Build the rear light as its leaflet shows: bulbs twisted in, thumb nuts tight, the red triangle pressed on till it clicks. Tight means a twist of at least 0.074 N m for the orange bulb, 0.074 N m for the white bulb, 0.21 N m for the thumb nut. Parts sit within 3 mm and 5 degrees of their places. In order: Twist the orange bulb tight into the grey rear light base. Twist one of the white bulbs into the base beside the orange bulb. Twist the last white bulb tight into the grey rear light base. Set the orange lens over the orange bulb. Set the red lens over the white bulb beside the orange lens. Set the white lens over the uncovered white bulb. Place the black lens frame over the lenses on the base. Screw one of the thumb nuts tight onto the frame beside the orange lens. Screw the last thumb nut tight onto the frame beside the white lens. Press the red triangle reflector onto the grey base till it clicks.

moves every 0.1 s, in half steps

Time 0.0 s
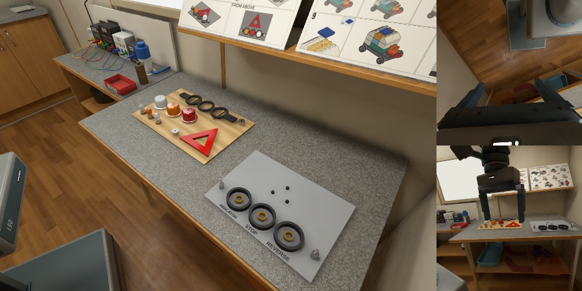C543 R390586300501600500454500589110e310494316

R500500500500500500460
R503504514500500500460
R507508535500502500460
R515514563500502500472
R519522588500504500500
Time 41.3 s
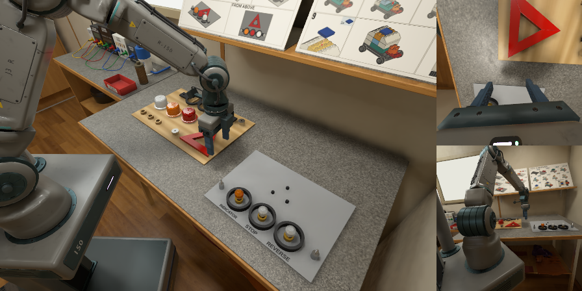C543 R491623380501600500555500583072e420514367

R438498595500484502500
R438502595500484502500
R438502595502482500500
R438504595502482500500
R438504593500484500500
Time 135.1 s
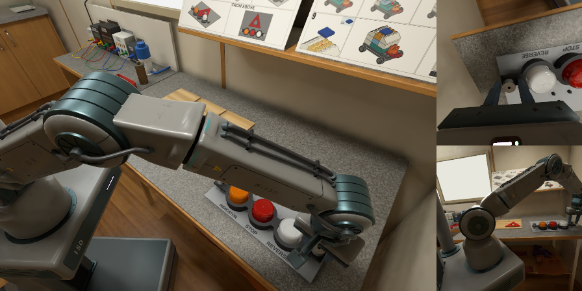C543 R548634301510599510433500575037e460544306

R500502498480500522500
R500500498485500517500
R498500500491500509500
R500500500496500504500
R500500500
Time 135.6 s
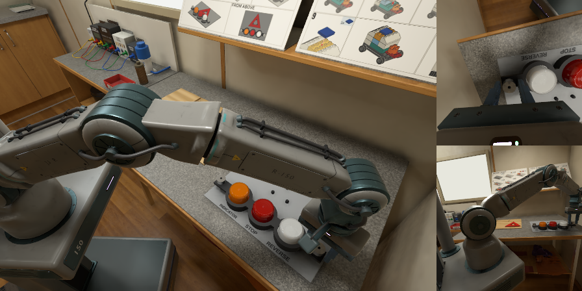C543 R548634301500600500433500575037e464551312

hold
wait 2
R498498498500500500486
hold
hold
R500498500502500500497
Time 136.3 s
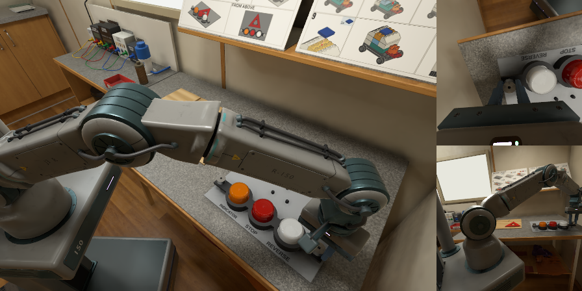C543 R548634301500600500433500575025e464551312

hold
hold
R500500500500520500500
R500500500500556500500
R500502500500586500500
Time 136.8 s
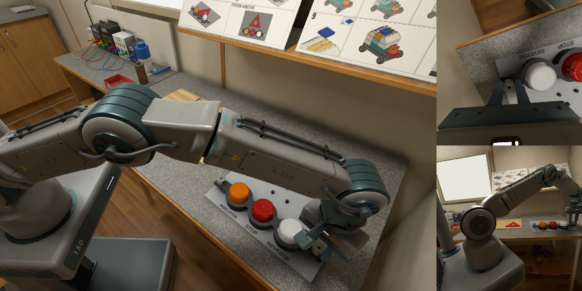C543 R548634301500600500448500585025e464551313

R500502498498596500500
R500504498498596500500
R500504498498596500500
R500504498498596500500
R500504498498596500500
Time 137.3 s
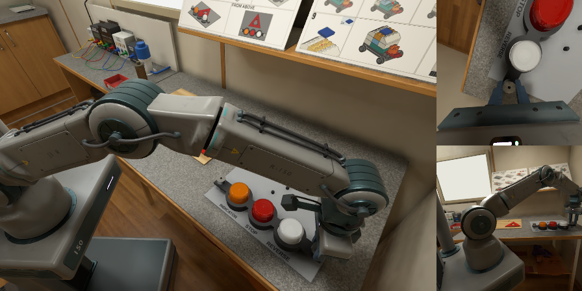C543 R548634301500600501531499595025e465551317

R500504498498596500500
R500504498498596500500
R500504498498596502500
R500502498498596502500
R500504498498596500500
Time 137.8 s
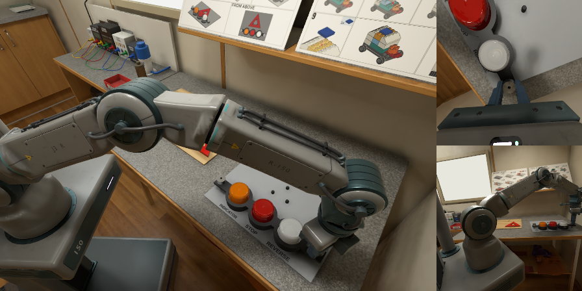C543 R548634301500600501589500546025e466552321

R500504498498596500500
R500502498498596500500
R500504496498596500500
R498504496498596500500
R498504496498596500500
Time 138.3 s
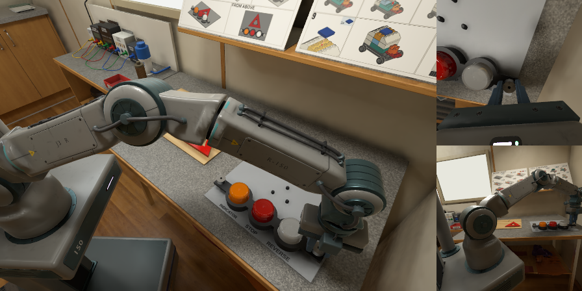C543 R548634301501600501589500455025e466554325

R498502496498596502500
R498502498498596502500
R498504498498594500500
R498504498498566500500
hold
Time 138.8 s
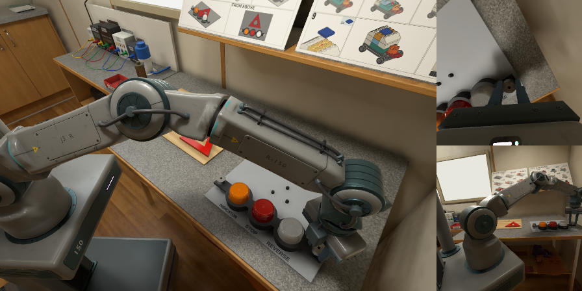C543 R548634301501600501534500406025e467555329

R498502496500506502500
hold
hold
R500500500500500500500
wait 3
R500500498500498500510
